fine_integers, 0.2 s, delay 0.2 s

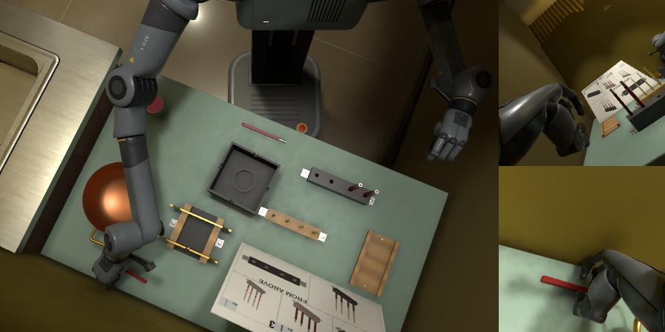R 699 -465 9, 3 5 -100, 68 -73 -2, 10, tips 17 28 107, 26 65 109, 6 44 75, -13 40 67. L 406 353 132, 69 -32 -65, -59 27 -76, 4, tips 17 -31 107, 25 -60 109, 6 -44 75, -13 -41 67. Base. Camera 594 -114 1159, -16 0 -99, 0 100 0
69941,-46510,894,-28905,-11368,-635,1008,1695,2792,10745,2563,6531,10908,560,4371,7482,-1311,4034,6664,40570,35339,13200,-13501,21034,-9767,420,1658,-3145,10699,2518,-6045,10859,560,-4385,7511,-1313,-4053,6652,0,0,0

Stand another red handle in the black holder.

69939,-46484,-579,-28931,-11370,-669,1005,1700,2824,10747,2517,6540,10903,560,4375,7471,-1324,4060,6592,40548,35344,13202,-13498,21034,-9769,435,1667,-3178,10699,2488,-6021,10853,560,-4387,7523,-1326,-4059,6601,16,-2,-3
